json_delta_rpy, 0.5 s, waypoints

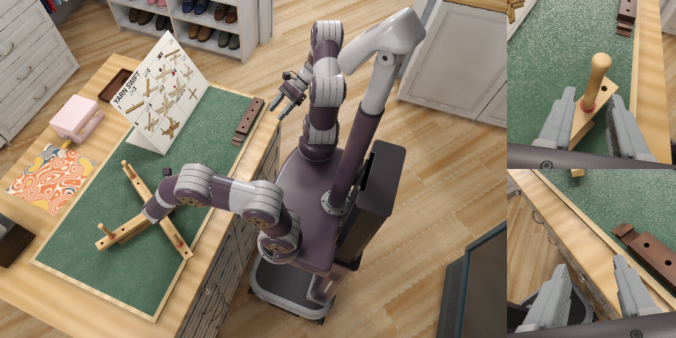R 258 -310 151, 40 71 -58, 87 -50 -1, 46. L 444 78 136, 7 -81 -58, -100 -9 0, 34. Base. Camera -36 528 1214, 22 -46 -86, -92 -39 -3

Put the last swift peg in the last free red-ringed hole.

{"right": {"position": {"x": -0.4, "y": 0.3, "z": 0.2}, "rotation": {"roll": -0.1, "pitch": 0.0, "yaw": 0.0}}, "left": {"position": {"x": -3.9, "y": 43.6, "z": 97.4}, "rotation": {"roll": 0.0, "pitch": 0.1, "yaw": -0.2}}}
